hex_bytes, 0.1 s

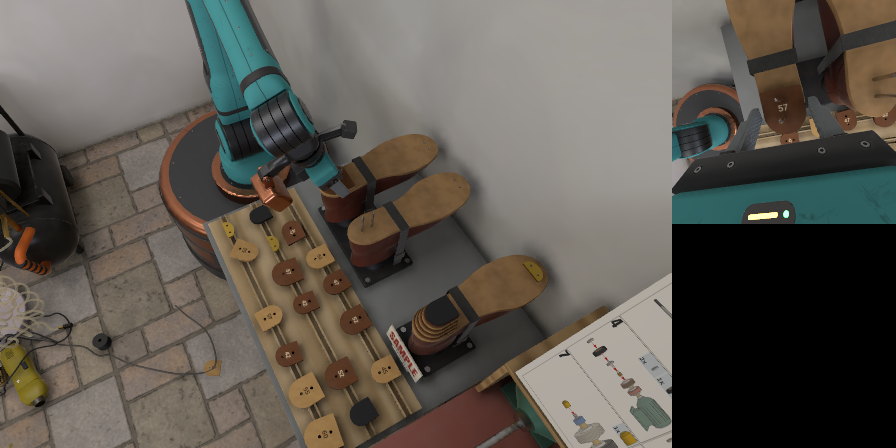R -7 762 552, 36 91 19, 46 0 -89, 65. Camera 1707, 0 86 50, 100 0 0

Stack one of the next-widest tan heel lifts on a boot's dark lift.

7FD8037D680080080059C
